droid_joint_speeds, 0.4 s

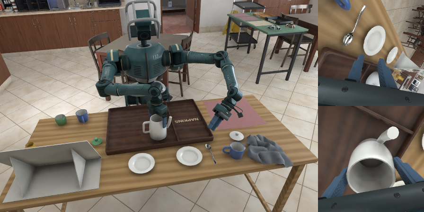R joints 87 9 -82 77 -94 96 121, 495 9 120, 0 1 -100, 81 59 1, 93. L joints 105 48 -125 65 -25 53 15, 618 277 134, 30 -64 -71, 31 -64 71, 30. Torso joints 356. Base. Camera 1436 -107 863, -82 11 -56, 16 99 -4

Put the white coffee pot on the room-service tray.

[-0.01, 0.00, -0.01, 0.00, -0.01, -0.01, 0.02, 0.23, 0.00, 0.00, 0.00, 0.00, 0.00, 0.00, 0.00, 0.73, 0.000, 0.000, 0.000, 0.000]
